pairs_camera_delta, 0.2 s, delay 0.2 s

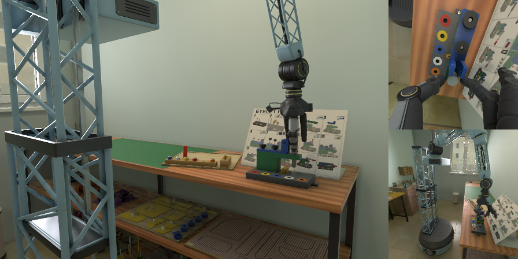R 386 53 1041, 7 99 14, 41 -16 90, 34, tips 0 -31 176, 30 106 171, 0 26 178, -30 102 172. Base. Camera 332, -1 -99 -12

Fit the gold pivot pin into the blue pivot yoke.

position x=+1 y=-15 z=-2 rotation rx=+0.0 ry=+0.2 rz=+0.0 grip=+1 thumb thumb_x=+0 thumb_y=+0 thumb_z=+0 index index_x=+0 index_y=+18 index_z=-13 middle middle_x=+0 middle_y=+1 middle_z=+0 ring ring_x=+0 ring_y=+21 ring_z=-14 | base forward=+0 left=+0 turn_left=+0.0
